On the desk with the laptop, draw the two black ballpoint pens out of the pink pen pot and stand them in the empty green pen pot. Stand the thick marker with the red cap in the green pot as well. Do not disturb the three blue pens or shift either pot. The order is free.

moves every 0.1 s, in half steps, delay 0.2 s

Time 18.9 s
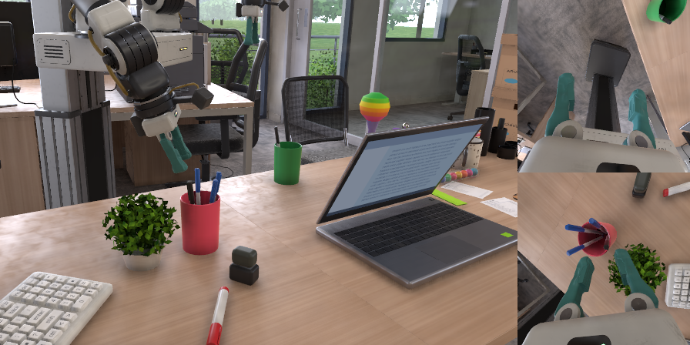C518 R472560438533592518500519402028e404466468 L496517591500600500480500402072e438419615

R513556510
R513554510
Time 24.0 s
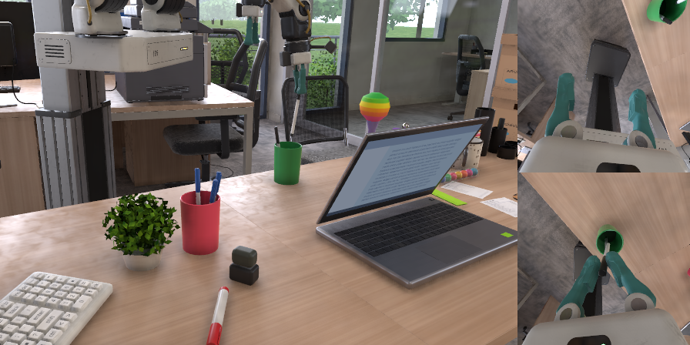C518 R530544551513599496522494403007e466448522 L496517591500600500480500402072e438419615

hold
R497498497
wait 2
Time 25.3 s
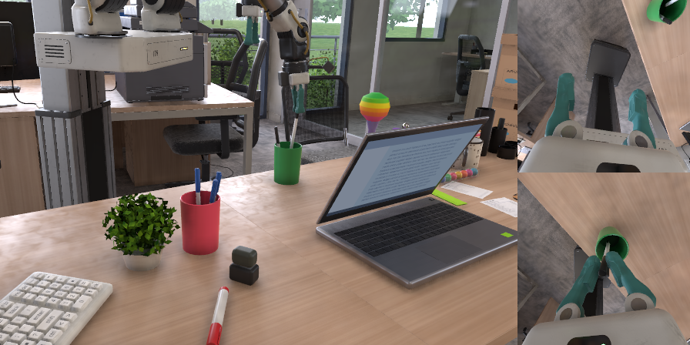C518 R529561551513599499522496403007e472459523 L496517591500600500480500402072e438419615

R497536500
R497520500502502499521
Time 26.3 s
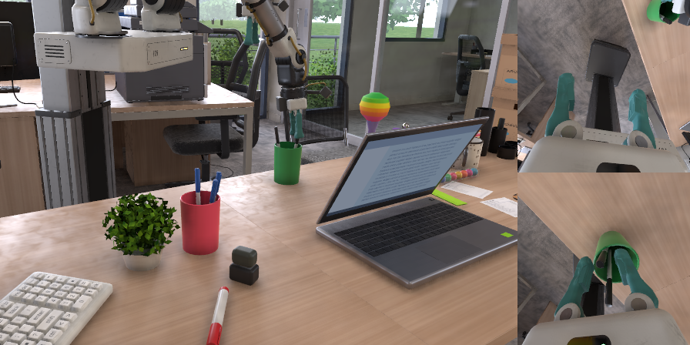C518 R529573551514599499521496402028e474464524 L496517591500600500480500402072e438419615

R491422452498496501512
R491428421497492503500
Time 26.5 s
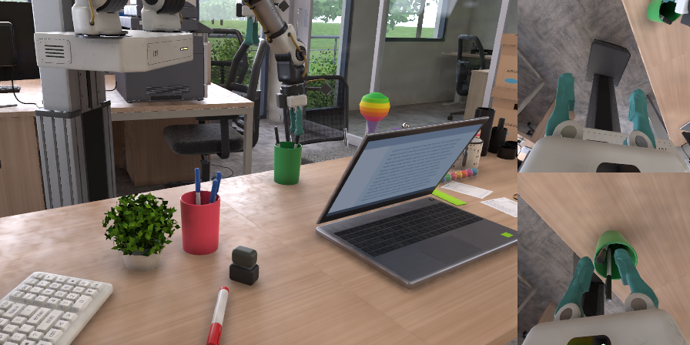C518 R529568550514599499521496402028e472459522 L496518591500600500480500402072e438419615

R492442401495488504500
R494454387494480505500
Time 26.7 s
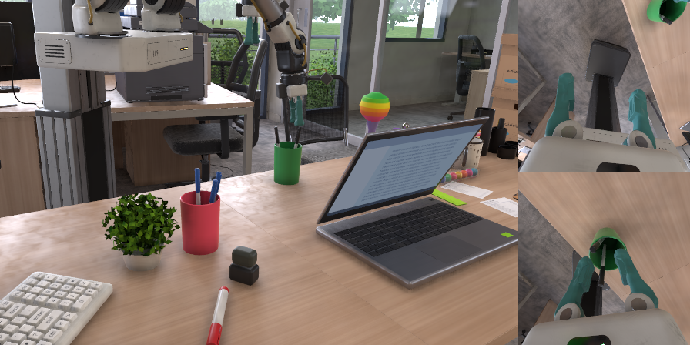C518 R528560545514599499523496403028e469454518 L496517592500600500480500402072e438419615

R494460385492474506500e466488432
R490466383494470508500
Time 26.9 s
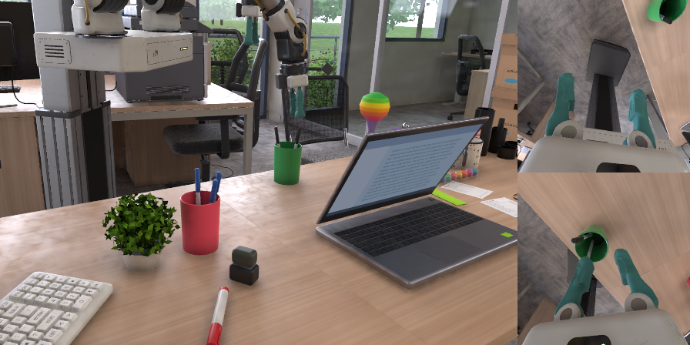C518 R527555534513599498528494404033e465451512 L496517591500600500480500402072e438419615

R488468381492466509500
R486470381489464509500
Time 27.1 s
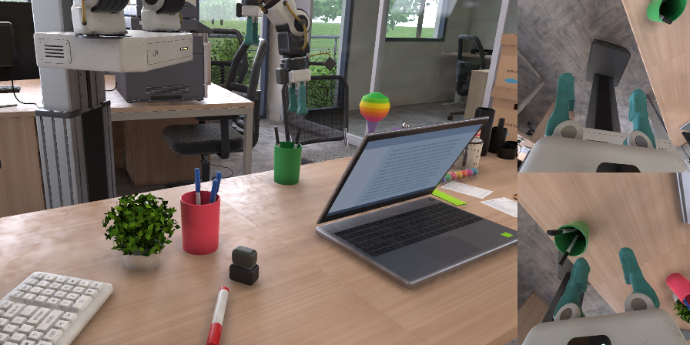C518 R527551523511599497537493407040e461450505 L496517591500600500480500402072e438419615

R483472384489462509500e473492468
R478476385489462509500e476488481
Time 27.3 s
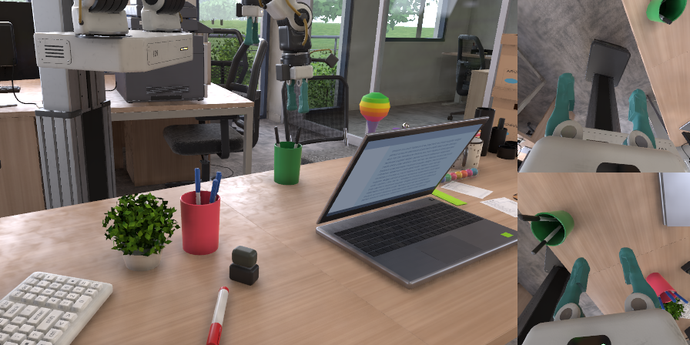C518 R525548511508600495548492413040e458450500 L496517591500600500480500402072e438419615

R473480384489464509500e477490483
R467484384489464509500e479492481
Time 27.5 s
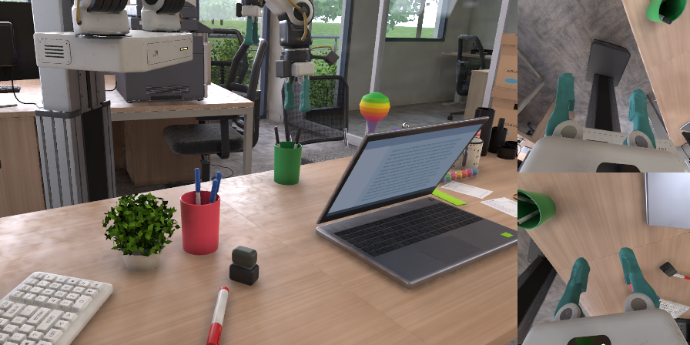C518 R524545500506600493559491420040e455448497 L496517591500600500480500402072e438419615

R463486385489462509500e476496475
R460488385489462509500e475500471
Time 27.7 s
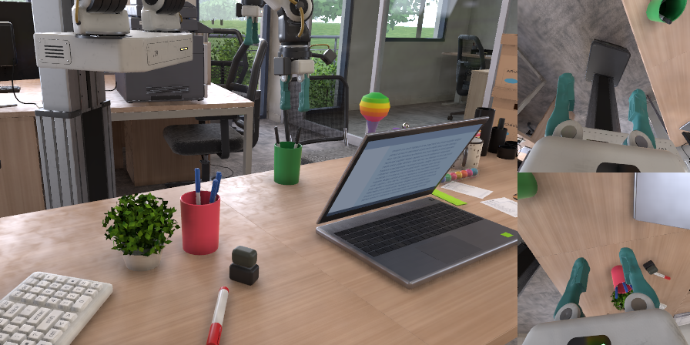C518 R521544488504599490569490428040e453447496 L496517591500600500480500402072e438419615

R458490386489462509500e478502477
R458490386489462509500
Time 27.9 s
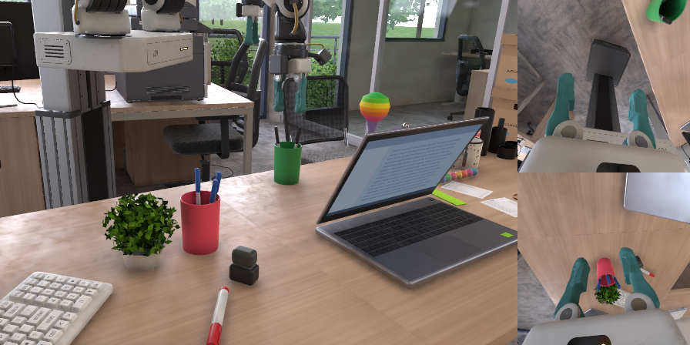C518 R517543477503599487578490438040e450447493 L496517591500600500480500402072e438419615

R460490387489462509500
R458490386489462509500e480512473
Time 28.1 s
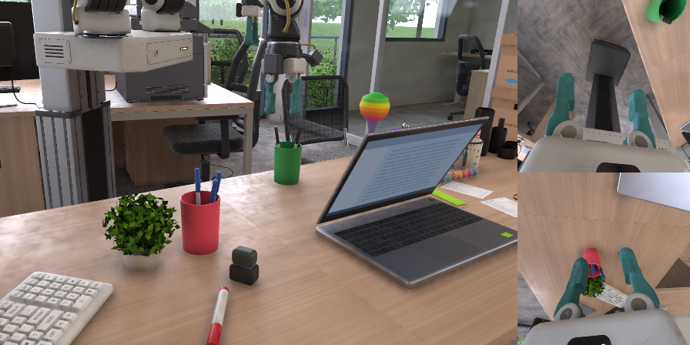C518 R513542465501599485586491449040e448448490 L496517591500600500480500402072e438419615

R458490386488462508500e484512475
R458488386488464508500
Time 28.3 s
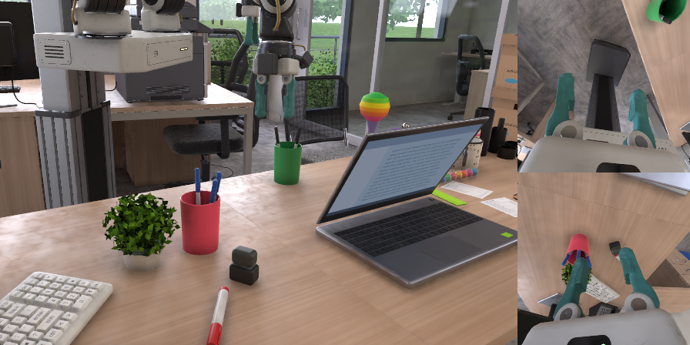C518 R509541454500598482592492461040e446449487 L496517591500600500480500402072e438419615

R461488389491466508500
R461490389492470506500
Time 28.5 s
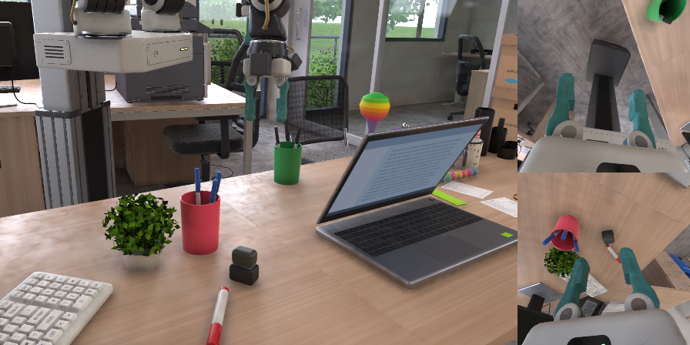C518 R505540442500598478596494474040e444450485 L496517591500600500480500402072e438419615

R460490387491474505500e490532472
R462490393493482504500
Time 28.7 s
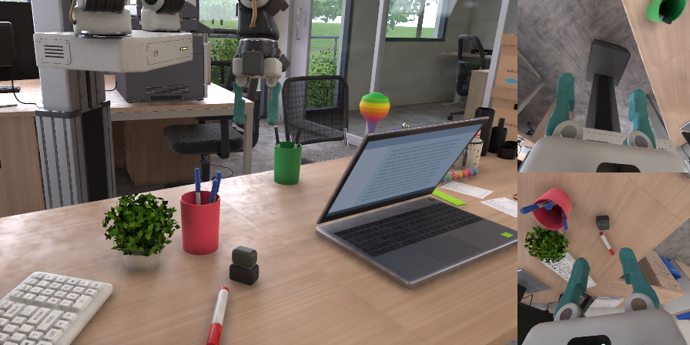C518 R501539431500597476599496485040e441453481 L496517591500600500480500402072e438419615

R464488402494488502500
R472490424497494500500e502540480
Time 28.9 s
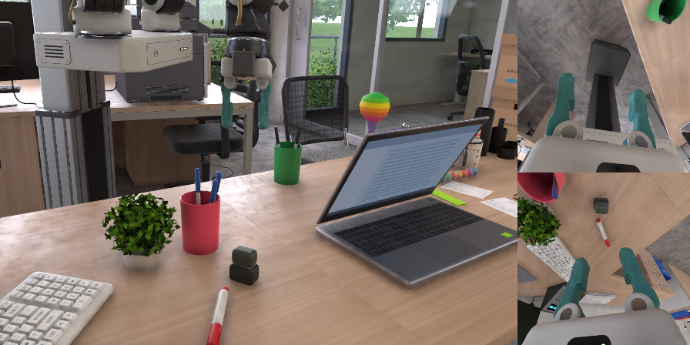C518 R496539420500596473600498493040e441457479 L496517591500600500480500402072e438419615

R482492447497496500500
R492494475
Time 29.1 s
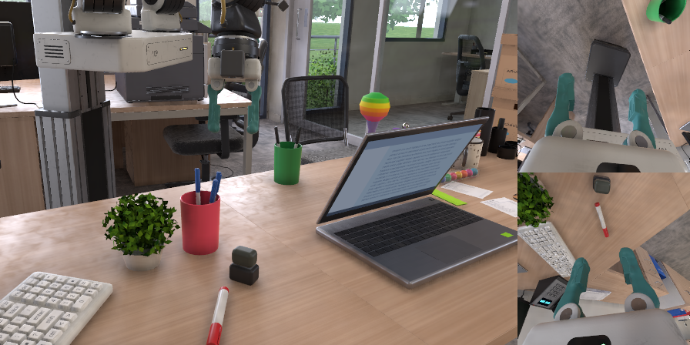C518 R493538411500596473600499496040e440461476 L496517591500600500480500402072e438419615

hold
hold
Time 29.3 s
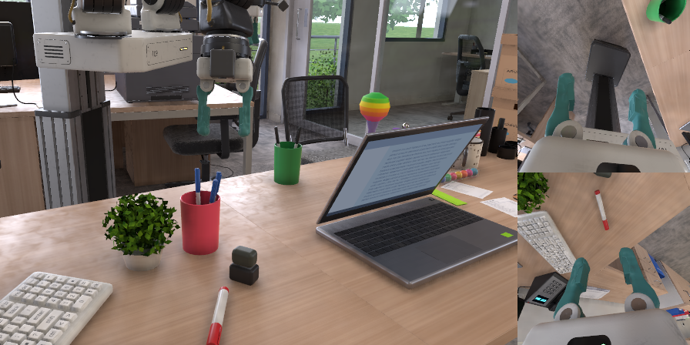C518 R491538406500596472600499498040e441463476 L496517591500600500480500402072e438419615

hold
hold
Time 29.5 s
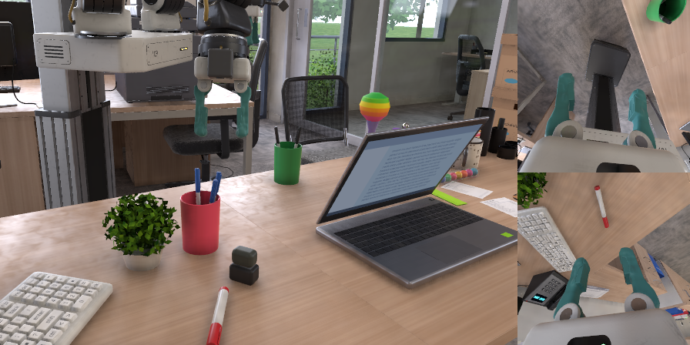C518 R491538405500596472600499498040e440463476 L496517591500600500480500402072e438419615

hold
R500498506
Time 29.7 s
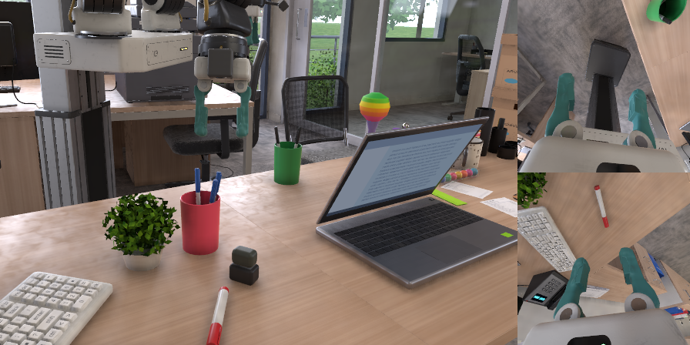C518 R491538405501596472600499498040e440463476 L496517591500600500480500402072e438419615

hold
hold
hold
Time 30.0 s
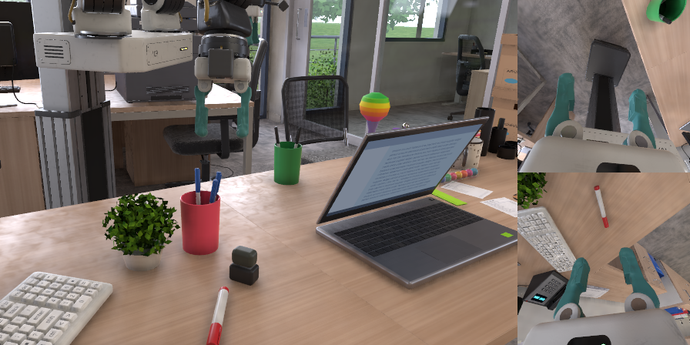C518 R491538406501596472600499498040e441463476 L496517591500600500480500402072e438419615

hold
R500502503 L498504501
R500512503e502518499 L498514501e502516499
R498526504e500532500 L498526504e500530500
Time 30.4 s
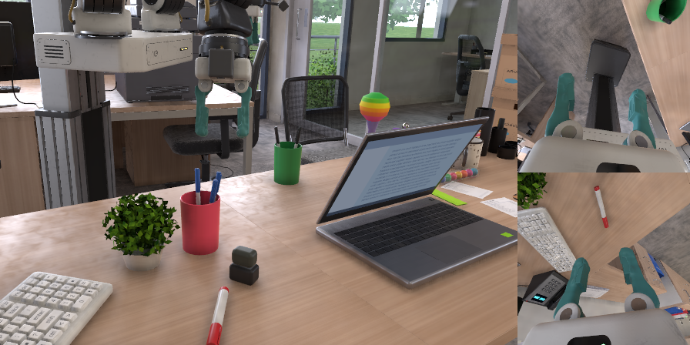C518 R491538406501596472600499498040e441463476 L496517591500600500480500402072e438419615

R497538503e500542500 L498538504e498542501
R497544503e503548500 L498546501e503544497
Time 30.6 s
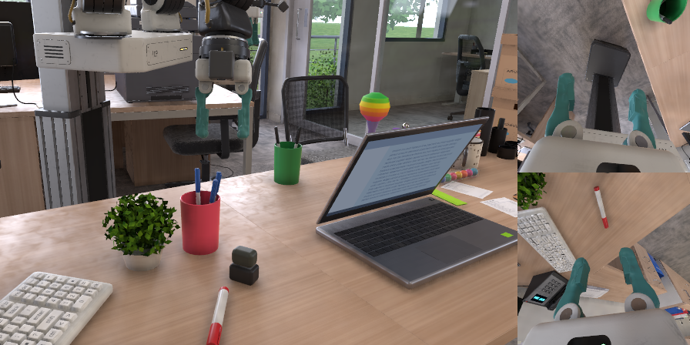C518 R492540406501596472600499498040e441466476 L496520591500600500480500402072e438421615

R498554501e504554499 L498558501e509548495
R500552503e502552499 L498554501e506548498
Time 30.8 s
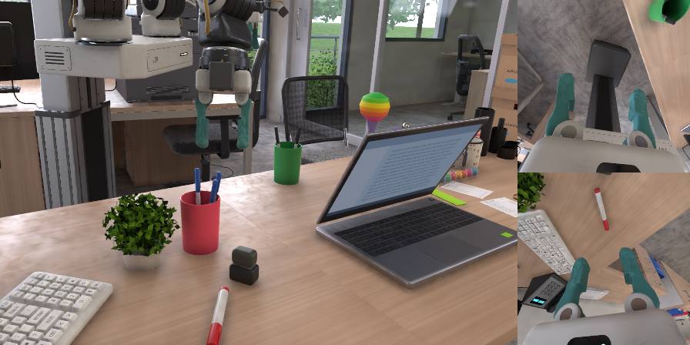C518 R491544406501596472600499498040e441470476 L496524591500600500480500402072e438426615

R500548503e502550499 L498550504e502546499
R497544503e500548500 L498544504e500546500
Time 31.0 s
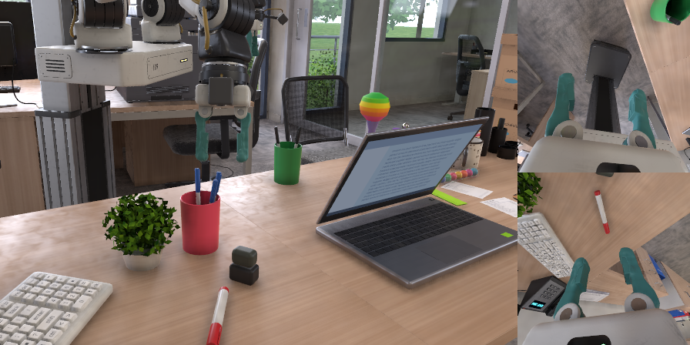C518 R491550406501596472600499498040e441475476 L496530591500600500480500402072e439431615

R497544503e500550500 L497546503e502548499
R497544503e500550500 L498546501e502548499
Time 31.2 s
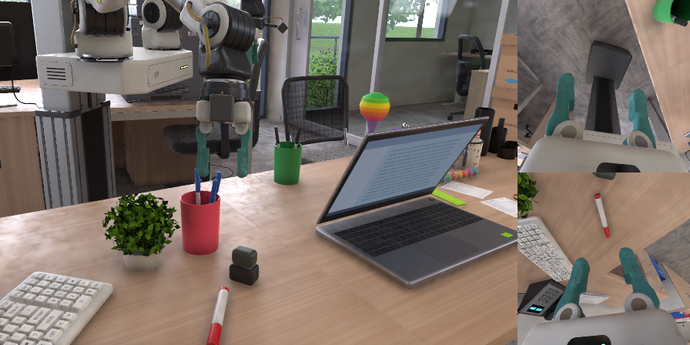C518 R492554406501596472600499498040e441480476 L496534591500600500480500402072e439435615

R498540501e500548500 L498544501e500546500
R498542501e500546500 L498542501e500546500
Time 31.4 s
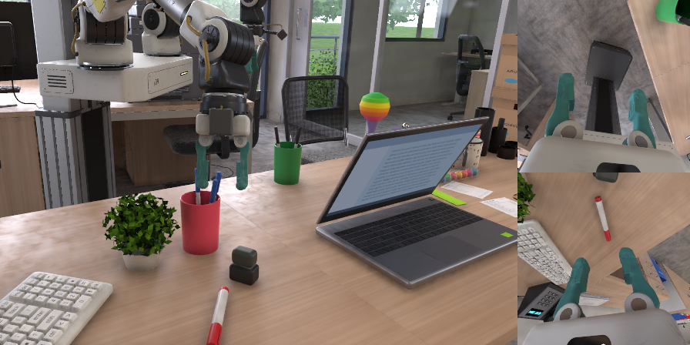C518 R491559406501596472600499498040e441485476 L496539591500600500480500402072e439440615

R500542503e502548499 L498544504e500546500
R498544504e502548499 L498546504e502546499
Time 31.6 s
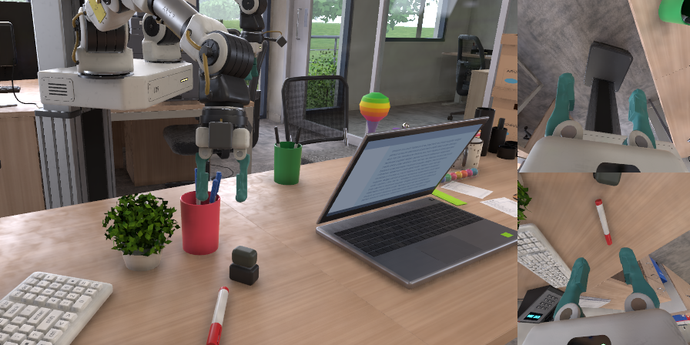C518 R492564406501596472600499498040e441489476 L496544591500600500480500402072e439444615

R498544504e500548500 L497546503e502546499
R497542503e500546500 L498544501e500546500
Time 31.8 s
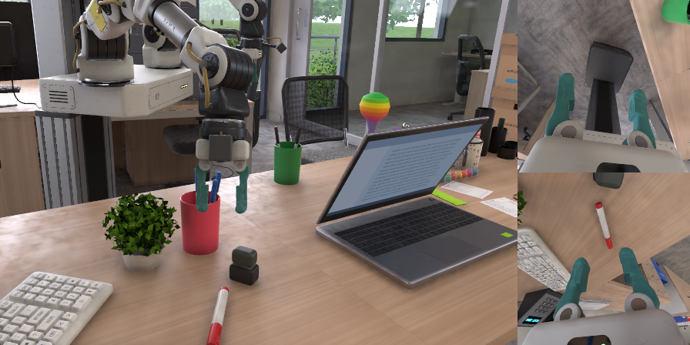C518 R492568406501596472600499498040e441494476 L496548591500600500480500402072e439449615

R498542501e501548502 L498544501e500546500
R498542501e503548500 L498542501e500546500
